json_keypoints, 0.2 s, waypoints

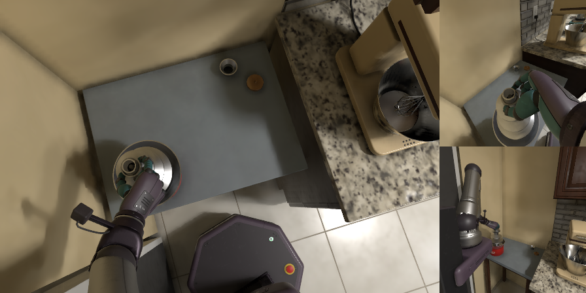R 513 65 1077, 66 11 -74, 17 -99 0, 26, tips 15 19 124, 15 73 126, 6 45 62, -10 43 56, -22 42 51. Base. Camera 345 -60 1803, 15 -9 -98, -52 -85 0
{"arm": {"points": [432.9, 51.9, 1165.6, 508.7, 87.8, 1076.8, 516.5, 42.7, 1077.0], "thumb": [15.4, 18.6, 124.4], "index": [15.5, 73.3, 125.5], "middle": [6.3, 45.3, 62.4], "ring": [-10.5, 43.2, 56.0], "little": [-22.0, 41.6, 50.7]}, "base": [0.0, 0.0, 0.000]}

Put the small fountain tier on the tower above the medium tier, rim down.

{"arm": {"points": [433.4, 52.1, 1157.9, 510.5, 80.6, 1069.1, 515.8, 50.4, 1069.3], "thumb": [16.5, 35.1, 121.3], "index": [17.2, 57.2, 122.3], "middle": [6.3, 44.6, 63.2], "ring": [-10.7, 43.5, 55.8], "little": [-21.4, 40.8, 51.3]}, "base": [-0.1, -0.1, 0.000]}
